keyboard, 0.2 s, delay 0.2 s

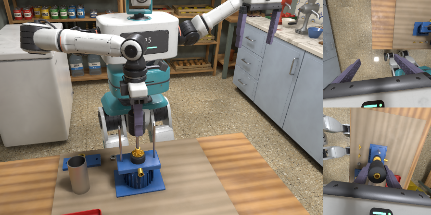R -69 484 706, 0 100 0, 23 0 -97, 51. L 348 285 979, 0 100 0, -93 0 -36, 128. Base. Camera 732, 1 50 86, 100 -2 0

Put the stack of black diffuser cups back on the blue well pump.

R> f8 w1 x10
